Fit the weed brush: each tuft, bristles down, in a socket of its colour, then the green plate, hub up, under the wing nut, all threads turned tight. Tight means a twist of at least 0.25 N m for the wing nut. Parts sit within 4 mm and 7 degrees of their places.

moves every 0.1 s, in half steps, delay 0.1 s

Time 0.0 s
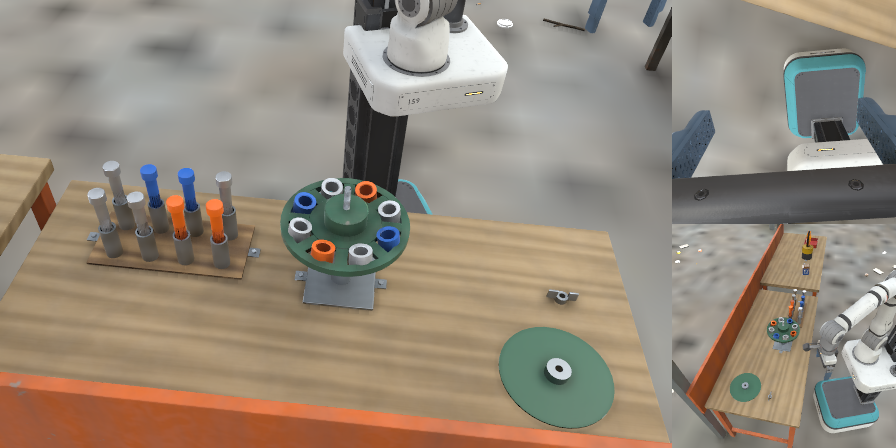C547 R634631505500600500404500472110e570559572

hold
B500500495
B500500483
B500500464
R498500498 B500500443
B499500425
R498500498 B499500411
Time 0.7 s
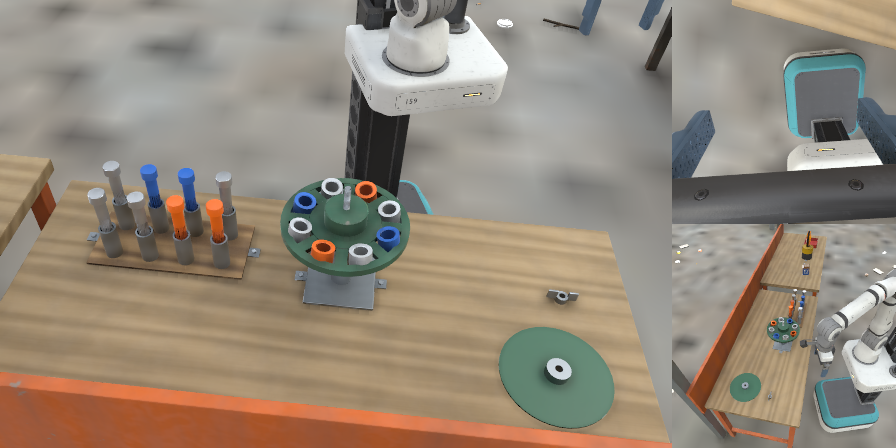C547 R628630499500600500402500479110e568559570

R498500500 B499499403
R498500500 B500498401
B500498405
B500498417
B500497436
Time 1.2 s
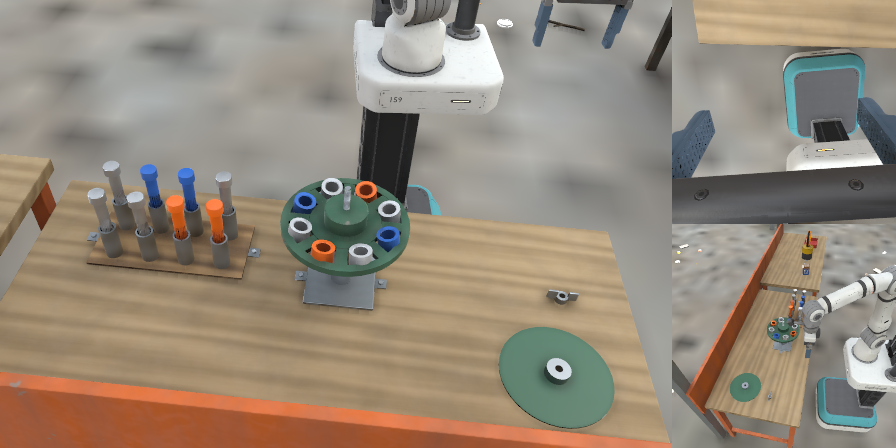C547 R605630486500600500400500499110e563559568

B500496457
R502500500 B504495468
B513494465
B525494455
B535495450
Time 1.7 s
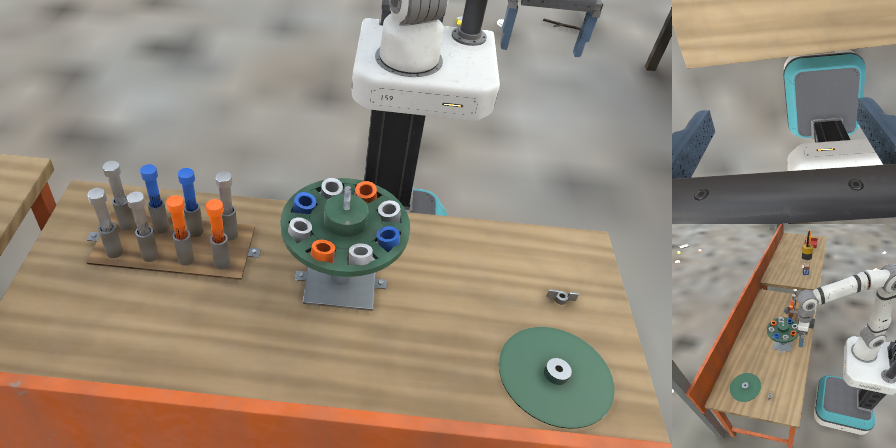C547 R588630477500600499401500515110e556559563

B542496443
B545496435
R494502497 B542496433
B535496438
B527495455
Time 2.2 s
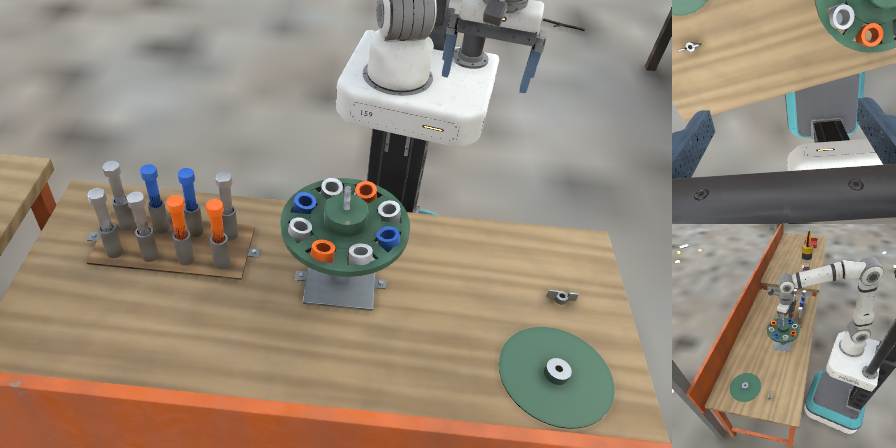C547 R562631453500600500405500532110e548559545

B516492479
hold
R507496505
R504498502
hold
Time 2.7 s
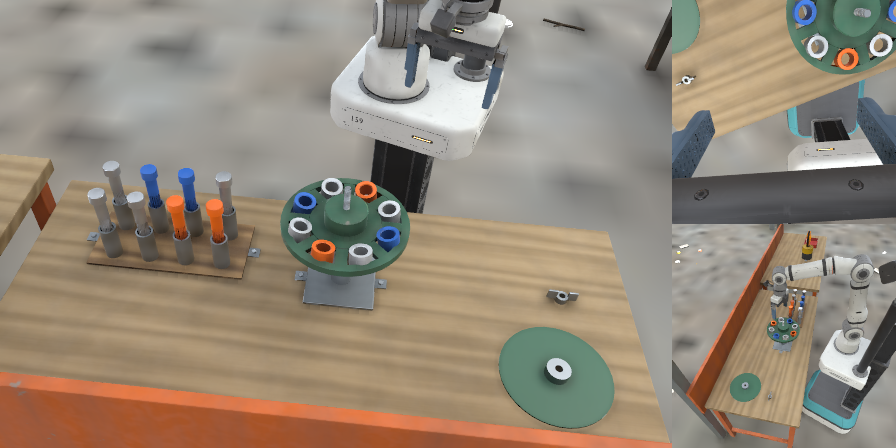C547 R550630446500600500408500540110e544559538

hold
hold
hold
hold
R488508501500500500460 B500500500
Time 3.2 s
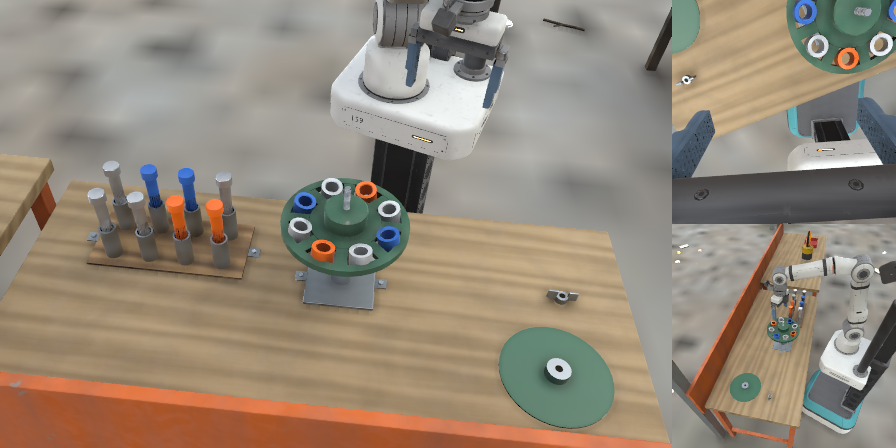C547 R550631446500600500408500540110e544559538

R471518505500502500460
R444532509500504500460
R423544507500504500460
R407556505500504500460
R406556511500504500460
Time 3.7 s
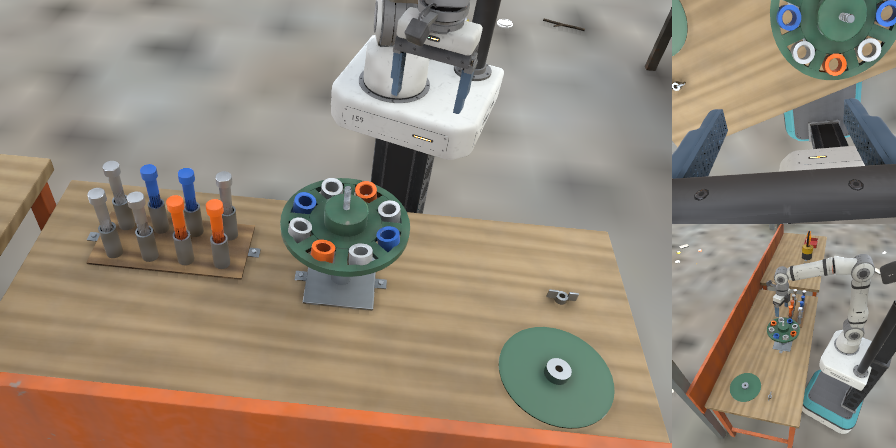C547 R538638447501600500409501542081e541559538

R404554513500504500500
R404556509500506502500
R402556508500506502500
R404556511500504502500
R404556511500504502500
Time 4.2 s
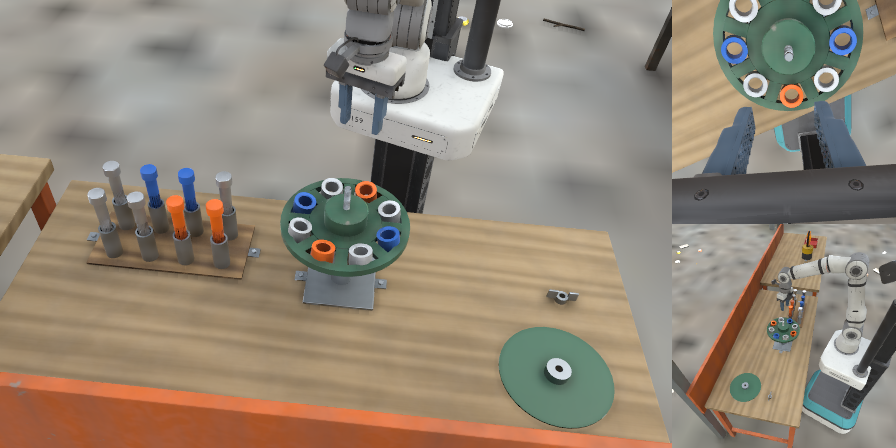C547 R516651449501600500411501546045e537560534

R404558509500504502500
R404556509500506500500
R404556511500506500500
R404556511
R404556509500504502500
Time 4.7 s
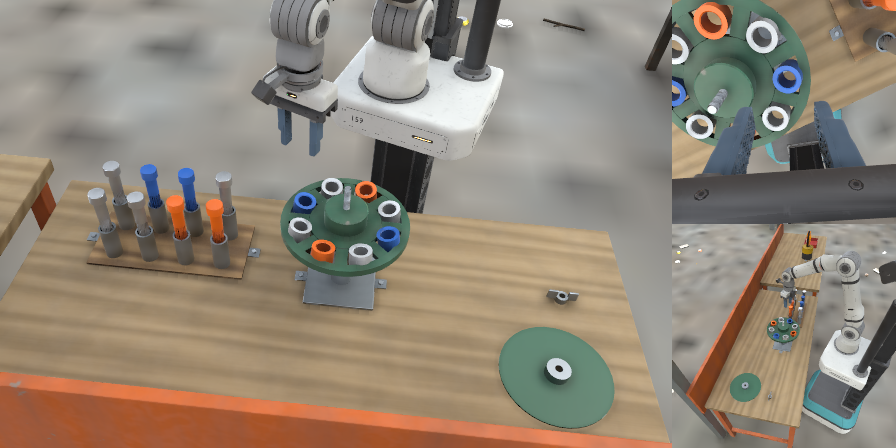C547 R491666452501600500413501549045e528563526

R404556509500506502500
R404556509500506502500
R408556509
R412550508500504500500
R433540508
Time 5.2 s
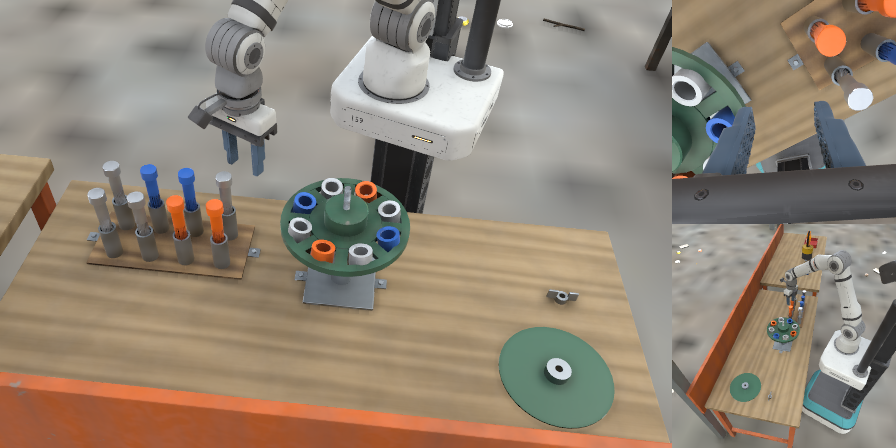C547 R467680455500600500415500553045e513570517

R455526505
R482510502500502502500
R494502501
hold
hold
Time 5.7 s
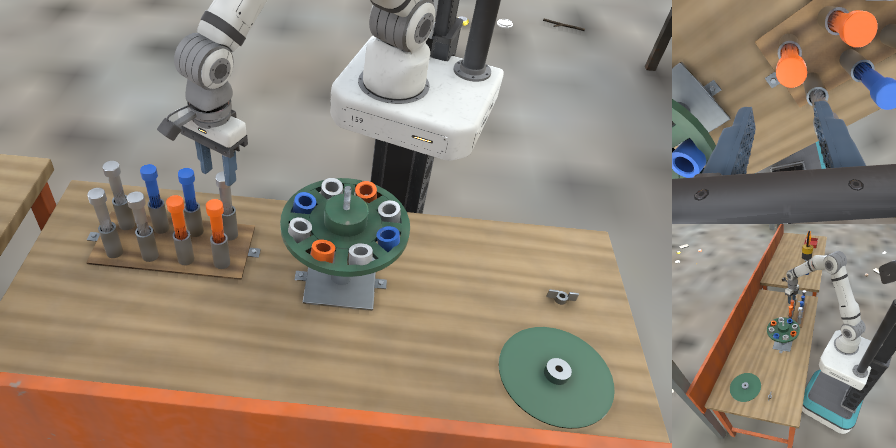C547 R456686456500600500416500554045e506574514

R498510498
R494524497
R487548494
R483564492
R487572492
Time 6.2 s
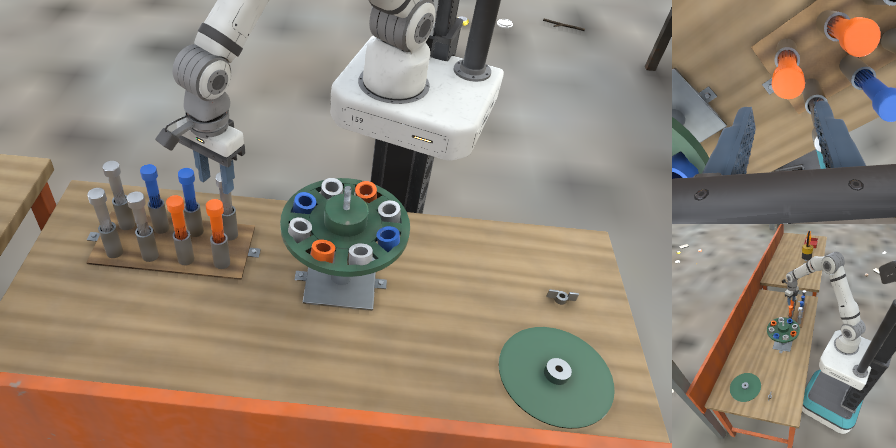C547 R455693455500600500416500555045e504576512

R493564495
R496548500
R498532500
R500518500
hold
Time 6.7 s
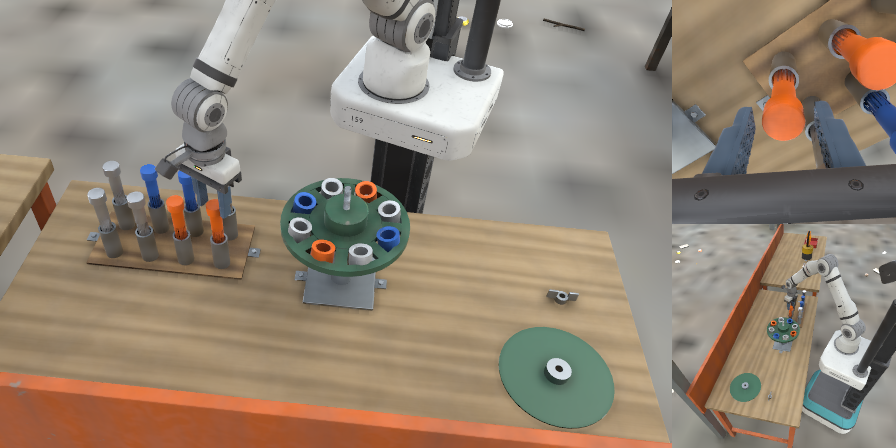C547 R453706454500600500416500555045e498583506

hold
R500498500500500500475
R500500500
hold
hold
hold
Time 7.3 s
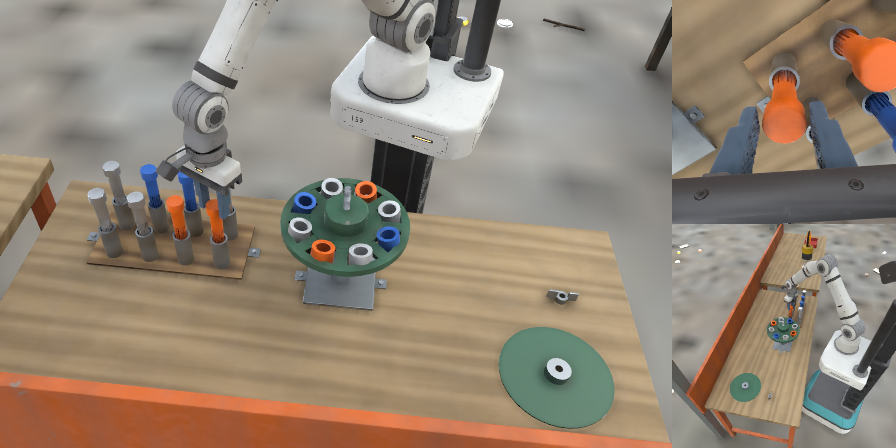C547 R453706454500600500416500555034e498583505

hold
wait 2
R500484500
R500466500
R500434500
R500410500
